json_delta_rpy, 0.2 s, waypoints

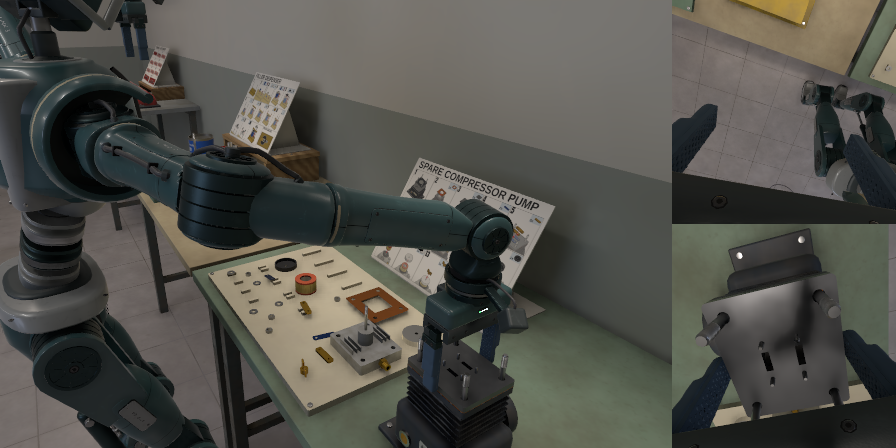R 359 -644 160, 0 1 -100, -100 10 0, 96. L 283 395 512, 0 0 -100, 0 -100 0, 110. Base. Camera -95 -960 605, 55 73 -40, 80 -60 0

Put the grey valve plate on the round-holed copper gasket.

{"right": {"position": {"x": 0.0, "y": 0.0, "z": -1.0}, "grip": 1.00}, "left": {"position": {"x": -0.2, "y": 0.2, "z": 0.2}}, "base": {"forward": -0.1, "left": -0.2, "turn_left": 0.0}}
